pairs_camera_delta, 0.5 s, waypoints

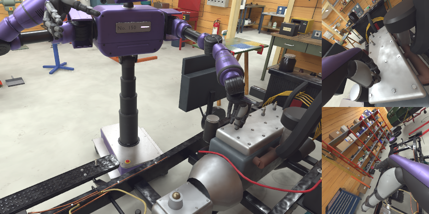R -365 -392 1083, 78 53 -33, -60 48 -65, 168, tips 26 -19 216, 37 182 218, 7 183 219, -22 184 213, -49 181 180. L 471 109 1490, -5 87 48, -60 36 -71, 9, tips 26 -64 217, 37 -97 220, 7 -101 221, -22 -93 213, -48 -97 191. Camera 1677, 5 -88 -47

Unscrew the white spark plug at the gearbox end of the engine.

R: position x=+0 y=-1 z=+1 rotation rx=-0.1 ry=+0.0 rz=-0.1 thumb thumb_x=+0 thumb_y=+0 thumb_z=+0 index index_x=+0 index_y=+0 index_z=+0 middle middle_x=+0 middle_y=+0 middle_z=+0 ring ring_x=+0 ring_y=+0 ring_z=+0 | L: position x=-1 y=+1 z=+0 rotation rx=-1.0 ry=+12.4 rz=+6.8 grip=+7 thumb thumb_x=+0 thumb_y=+4 thumb_z=+0 index index_x=+0 index_y=-4 index_z=+0 middle middle_x=+0 middle_y=-4 middle_z=+0 ring ring_x=+0 ring_y=-4 ring_z=+0 little little_x=+0 little_y=-4 little_z=+0
